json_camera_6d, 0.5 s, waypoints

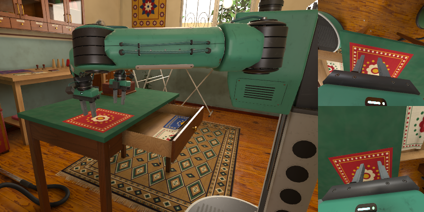R -223 -24 1050, -8 98 19, 91 15 -38, 40. L -315 34 857, 2 91 41, -91 -15 39, 40. Base. Camera 1148, 4 -95 -29
{"right": {"position": [-0.223, -0.024, 1.050], "rotation": [0.400, -0.144, 0.905, 0.913, 0.153, -0.379], "gripper": 0.040}, "left": {"position": [-0.315, 0.034, 0.857], "rotation": [-0.413, 0.379, -0.828, -0.910, -0.148, 0.387], "gripper": 0.040}, "base": [0.000, 0.000, 0.000]}

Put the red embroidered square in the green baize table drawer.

{"right": {"position": [-0.261, -0.002, 1.072], "rotation": [0.399, -0.138, 0.906, 0.913, 0.157, -0.378], "gripper": 0.040}, "left": {"position": [-0.353, 0.057, 0.880], "rotation": [-0.414, 0.377, -0.829, -0.910, -0.155, 0.384], "gripper": 0.040}, "base": [0.000, 0.000, 0.000]}
